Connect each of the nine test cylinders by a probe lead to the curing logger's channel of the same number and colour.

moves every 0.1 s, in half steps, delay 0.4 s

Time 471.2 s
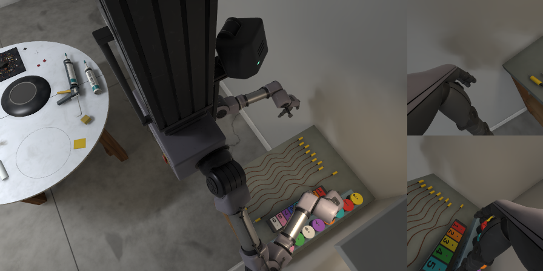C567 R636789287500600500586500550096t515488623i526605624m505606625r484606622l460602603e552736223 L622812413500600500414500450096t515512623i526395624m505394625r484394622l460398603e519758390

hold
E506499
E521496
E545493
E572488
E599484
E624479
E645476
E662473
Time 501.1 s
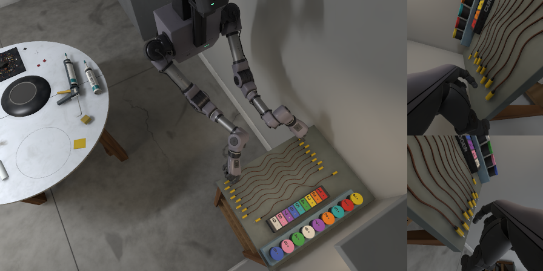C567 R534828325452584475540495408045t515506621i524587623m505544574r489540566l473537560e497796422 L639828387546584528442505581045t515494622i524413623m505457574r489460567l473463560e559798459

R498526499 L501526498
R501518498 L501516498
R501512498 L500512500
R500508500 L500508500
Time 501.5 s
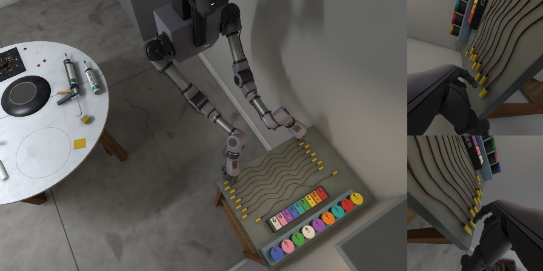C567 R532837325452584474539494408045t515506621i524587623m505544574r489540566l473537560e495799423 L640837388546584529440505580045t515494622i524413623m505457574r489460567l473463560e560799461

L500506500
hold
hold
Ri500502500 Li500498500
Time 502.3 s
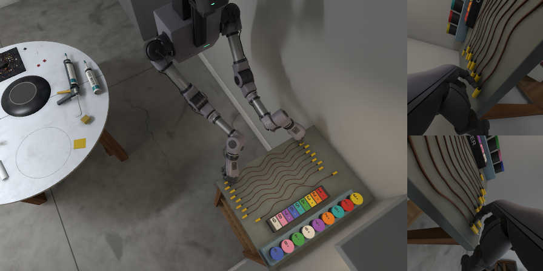C567 R532839325453584474539494408044t515506621i524586623m505544574r489540566l473537560e495799423 L640839388547584529440506580044t515494622i524414623m505457574r489460567l473463560e560799461

R493504500496502507500t500511495i499490495 L502504504504498493500t500489494i499510495
R494506501496502507500t500510498i499490499 L501506506504500493500t500489498i499510499
R496506500497500505500t500510500i499489500 L501506506502500494500t500490500i499511500
R497504501497500505500t500505500i500498500 L501504503502500494500i500499500r500500499
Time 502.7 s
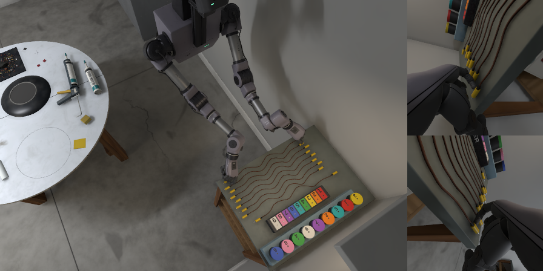C567 R530841325448581472540493408027t515517609i524576610m505544574r489540566l473537560e495800423 L641841390550581531440507580028t516484609i523425610m505457574r489460567l473463560e559800462

R498500499494500506500t501502499i500497498m500500499r500501499l500500499 L502502501503500495500t500498499i500502498m500500499l500500499
R501498498494500506500t501507497i499493496m500500497r500500497l500500497 L502500497503500495500t501493497i500507496m500500497r500500497l500500497
R502500497497500505500t502513494i499486493 L502498497503500492500t501488494i499515493r500500497
R504500498497500505500t499496501i500501502m500500501r500500501l500500501 L500500496503500492500t500504501i500499502m500500501r500500501l500500501
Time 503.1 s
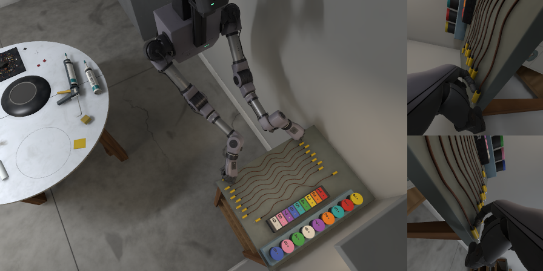C567 R529842325445578470539493408013t515527609i523566610m505544574r489540566l473537560e494800423 L641841391554578533440508580013t516473609i523434610m505457574r489460567l473463560e559801462

R502500497497502505500t499495503i500503504 L500502496502498494500t499504503i500497504
R504502498497502505500t499497502i500501503m500500502r500500502l500500502 L500502496503498495500t499504502i500498503r500500502l500500502
R503500495497500505500t501508497i499491496m500500498r500500498l500501498 L502500497503500495500t500492498i499509497m500500498r500500498l500499498
R502502497495500504500t500501500i500500501m500500501r500500501l500500501 L500502496502500494500t500499500i500501500m500500501r500501500l500500501
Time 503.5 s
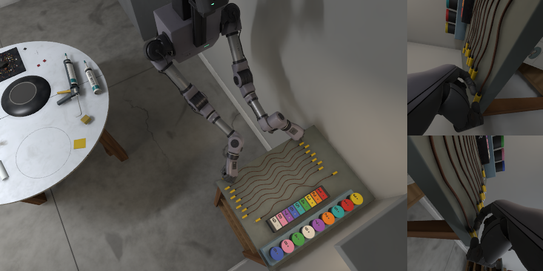C567 R530841325442575467540491409001t516534605i522558605m505544572r489540564l473537557e495799423 L642841390557574534440509580001t516466605i522442605m505457572r489460564l473463557e559800462

R502504497t500500501i500503501m500500501r500500501l500500501 L502504497t500500501m500500501r500500501l500500501
R502506497i500506503 L502504497
R502504497 L502502497
Li500499501
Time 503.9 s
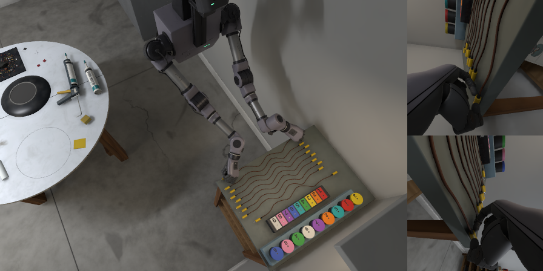C567 R530841324439572466539490409001t516534606i522556607m505544573r489540565l473538558e496797421 L642841389560571536440510579001t516466607i522443607m505457573r489460565l473462558e560799461

Ri500502501
Li500498501
hold
Rt500505500i500498501 Lt500496500i500503501
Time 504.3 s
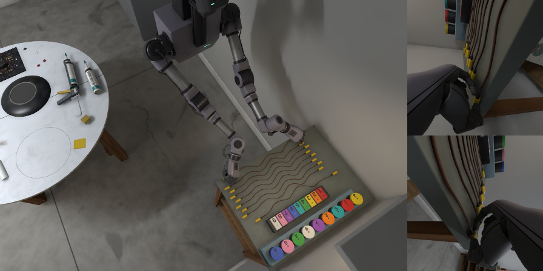C567 R531842323439571465539489409006t516531608i522561609m505544574r489540566l473538560e496796420 L642842388560571536440510579006t515469608i522439609m505457575r489460567l473462560e560798460

Ri500496501 Lt500495500i499504501
Rt500505500 Lt500495500
Rt500503500i500495500 Lt500496500i499505500
Rt500501499i500497499 Lt500501499i500501499
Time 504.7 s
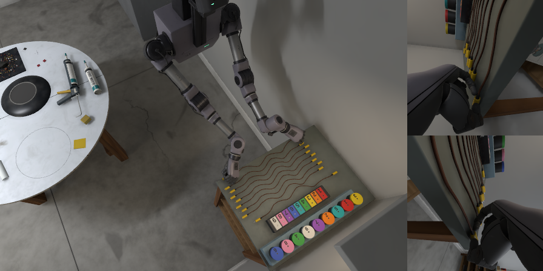C567 R531842323439571465539489409004t516533608i522560609m505544574r489540566l473538560e496796420 L642842388560571536440510579004t515468608i522440610m505457575r489460567l473462560e560798460

Rt501507496i499492495m500500497r500500497l500500498 Lt501496497i499507496m500500498r500500498l500500499
Rt502513492i499487491 Lt502489493i499511492m500500497r500500497l500500497
Rt503515492i499486491m500500497r500500497l500500497 Lt502487494i499512493
R499494502t503516491i499485491m500500497r500500497 L499494502t502489495i499510495m500500497r500500497
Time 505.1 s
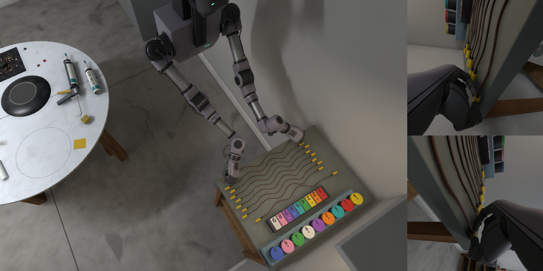C567 R531842323439571465539489409000t515535609i522558610m505544574r489540566l473538560e496796420 L643842388560571536440511579000t515465609i522442610m505457575r489460567l473462560e560798460

R500480504m500500497r500500497l500500498 L497480501t502494497i500506497m500500497r500500497l500500498
R506462506502500497500t503514492i499487492m500500497l500500498 L492460497498500503500m500500497l500500498
R512446508504500491500t503509496i499491495m500500497r500500497l500500498 L485446493492498509500m500500497r500500497l500500498
R513438513509502482500t503506497i499493496m500500497l500500498 L480438494488496516500m500500497l500500498
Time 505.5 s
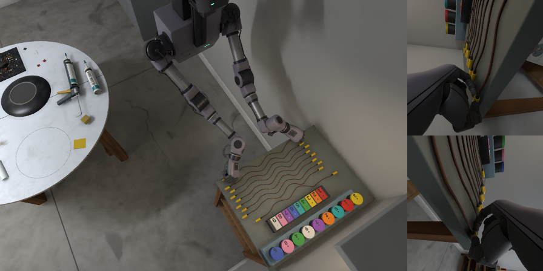C567 R531842323439571466539489409000t515536608i522557609m505544571r489540563l473538557e496796420 L642842389560571536440510579000t514465608i522444609m505456571r489460563l473462557e560798460

R511438519515504474500m500500497r500501497l500501498 L475436498482496524500m500500497r500499497l500499498
R509442520516504468500t503508496i499491495m500500497l500501498 L470440502479496529500t502492496i500507496m500500497r500499497l500499498
R505446522517502466500t503510495i499490494m500500497r500501498l500501498 L466446504478496531500t502491495i499508495m500500497l500499498
R498452525519502467500t503512493i499489493m500501498r500501498l500501498 L464452508478496531500t502489494i499510494r500499498l500499498
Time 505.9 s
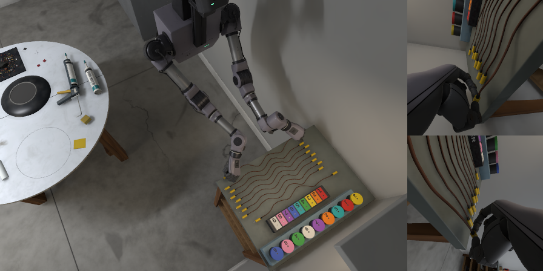C567 R533832325444577468538490408000t514536608i522557610m505544567r489540559l473538555e497798423 L639832388555577533438510578000t515465608i522444609m505456568r489460560l473462555e557799460

R497456527519502467500t503514492i499487492r500501499 L465456511479496532500t503487493i499511493m500499498
R495460526517504466500t504515492i499486491m500501499r500502499l500501499 L465460513479496532500t503486493i499513492r500499499l500499499
R494462527517504466500t504516491i499485490l500501499 L464462515478496531500t504485492r500499499l500499499
R491464530517502466500 L461464516478496531500t504484492i499515491
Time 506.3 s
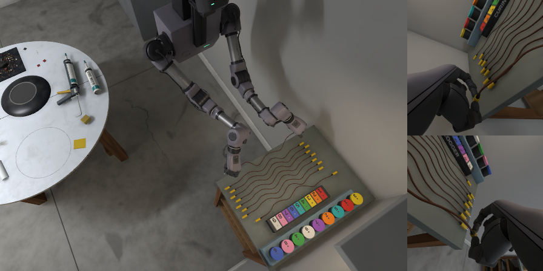C567 R534821331464591480534493406000t515536608i522557609m505544563r488541557l473539552e498799426 L632820388536591520434509575000t515465608i522444609m505456564r488459557l473461552e555800460

R489468531518502469500 L460466517479496532500
R491468530518502469500 L462468518479496532500
R489468531517502466500 L461468520479496532500
R488470533518502464500 L459470519479496532500
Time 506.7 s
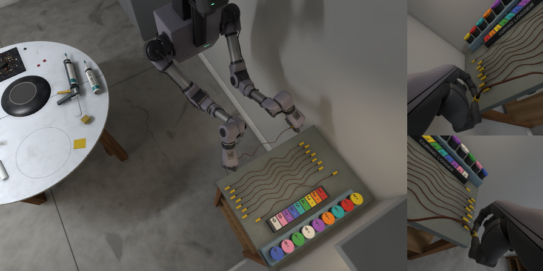C567 R534812338491599494531497405000t515536608i522557609m505545563r488543556l472540551e497801427 L622812391511599503431505572000t515465608i522444609m505455563r488457556l472460551e554802461

R487472535520500465500 L457472520477496533500
R487470535519500467500 L458472521477496533500
R486472534519502467500 L458472521478498531500
R487472535517502466500 L458472521479498532500
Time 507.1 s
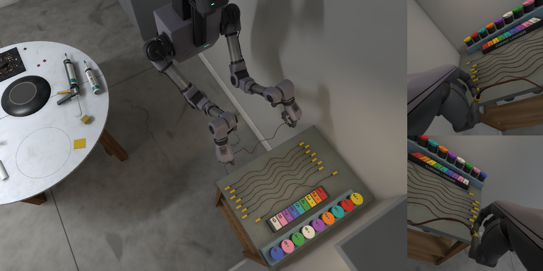C567 R533806344513599505529501404000t515536608i522557609m505545563r488543556l472540551e493804426 L613806394491599490428501570000t514465608i522444610m505455563r488457555l472460551e555804464

R487472535517500466500 L455474521478498534500
R487474535517500466500 L457474522478496534500
R486474536520502465500 L455472521477496533500
R487476535518502469500 L459476519479498529500
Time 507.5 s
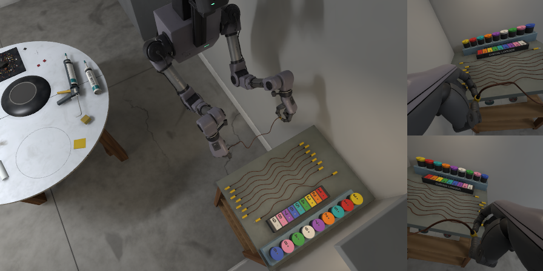C567 R531799353540590518530506405000t515536608i522557609m505545563r488543556l472540551e487808425 L602799398467590471427495568000t514465608i522444610m505455563r488457555l472460551e556809469

R489478528515500474500 L466480516484498525500
R493484519510500480500 L479486510489500517500
L491492503495500508500t504485492i499513492
Rt504514492i499487492 Lt503490495i499509495
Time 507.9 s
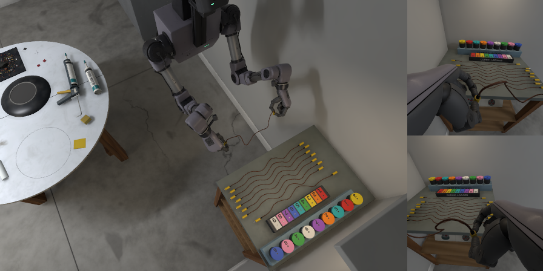C567 R529794360558577527530510405000t515536608i522557609m505545563r488543556l472540551e477813425 L593793401451577458427490568000t514465608i522444610m505455563r488457555l472460551e557814476

Rt503509495i499491495 Lt503492496i500507496
R500500500t503507496i499493496
hold
hold
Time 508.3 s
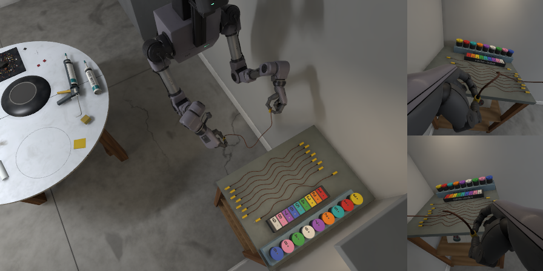C567 R528791363565570530531512406000t515536608i522557609m505545563r488543556l472540551e472815424 L590791403445570454427488568000t515465608i522444610m505455563r488457555l472460551e558815479

L500500500
hold
hold
hold
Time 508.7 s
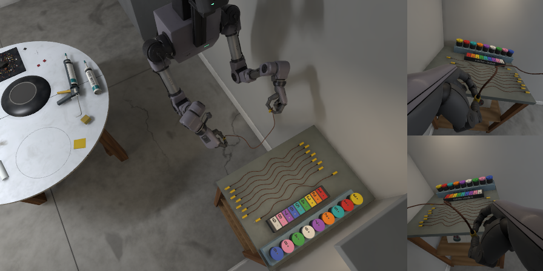C567 R528791363564570530531512406000t515536608i522557609m505545563r488543556l472540551e472815424 L590791403445570455428488568000t515465608i522444610m505455563r488457555l472460551e558815479

hold
B504500501
B513499502
B524498503
B535497505
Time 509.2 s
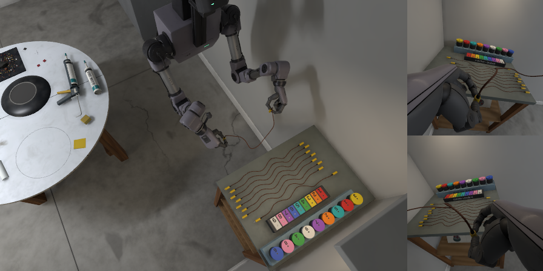C567 R528791363564570530531512406000t515536608i522557609m505545563r488543556l472540551e472815424 L590791403445570455428488568000t515465608i522444610m505455563r488457555l472460551e558815479

B545497507
B553496508
B559496509
B564495510
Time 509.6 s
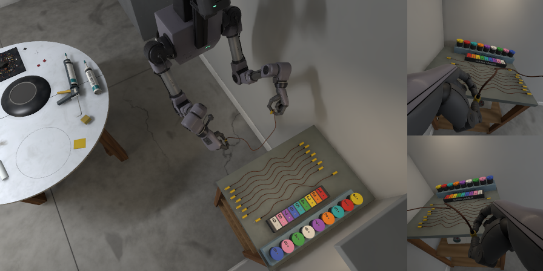C567 R534792356564570531532512406000t515536608i522557609m505545562r488543556l472540551e477816416 L595791396446570454427488567000t515465608i522444610m505455563r488457555l472460551e563815472

B568495511
B568495511
B567496510
B564496510
